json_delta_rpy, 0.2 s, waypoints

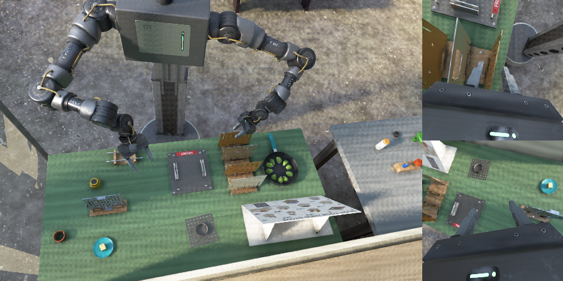R 573 -55 318, 43 38 -82, 66 -75 0, 70. L 292 384 159, 8 -42 -90, -98 -19 0, 40. Base. Camera 1062 110 1460, -48 9 -87, -1 99 11

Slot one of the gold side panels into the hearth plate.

{"right": {"position": {"x": 0.9, "y": -0.3, "z": -0.6}}, "left": {"position": {"x": 0.4, "y": 0.2, "z": -27.1}, "rotation": {"roll": 0.1, "pitch": 0.0, "yaw": 0.1}}, "base": {"forward": 0.2, "left": 0.0, "turn_left": 0.0}}
